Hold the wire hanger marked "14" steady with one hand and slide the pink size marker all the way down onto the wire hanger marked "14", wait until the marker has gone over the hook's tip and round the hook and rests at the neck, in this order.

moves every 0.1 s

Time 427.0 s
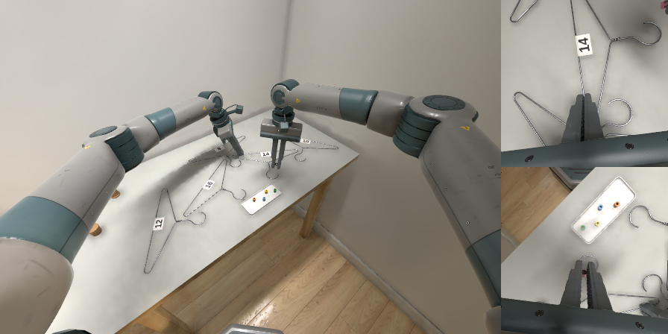C546 R527636380498600491402500520009e589557327 L493650413537593505514500401001e422581337

R510501511512469498500
R509504511512470499500
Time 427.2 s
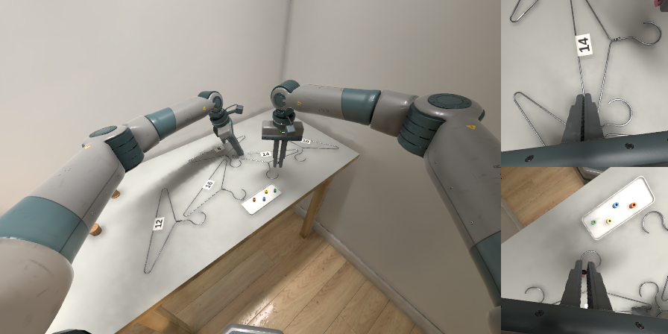C546 R528636381500600496400500506009e591557326 L493650413537593505514500401001e422581337

R508511510511472500500
R506519507508479501500
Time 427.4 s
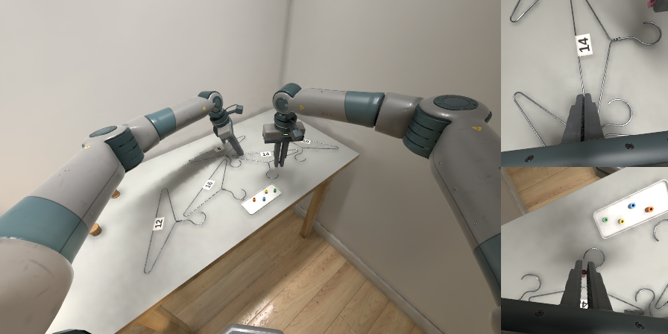C546 R530639384500600505401500484009e594557325 L493650413537593505514500401001e422581337

R504525503
R501521500
